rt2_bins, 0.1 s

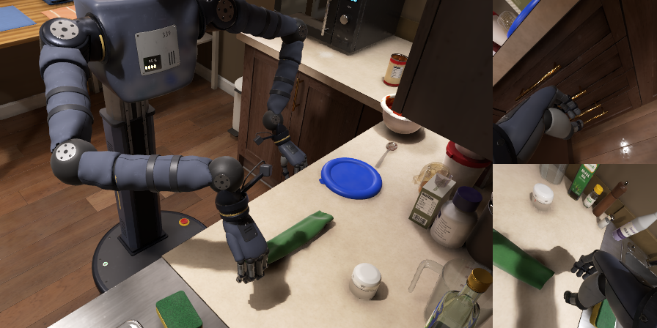R 658 -133 986, -21 -1 -98, 98 2 -21, 38, tips 15 20 125, 21 74 125, 4 73 126, -12 74 122, -28 75 109. L 341 375 735, 8 1 -100, -99 -14 -8, 10, tips 15 -34 125, 21 -59 125, 4 -59 126, -12 -59 121, -28 -62 109. Base. Camera 1074 -555 1741, -56 54 -63, 65 76 7

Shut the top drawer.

1 128 128 128 128 128 128 152 128 128 128 128 128 128 128 128 128 128 128 128 128 128 128 128 128 128 128 128 128 227 128 128 128 128 128 128 128 128 128 128 128 128 128 128 128 128 128 128
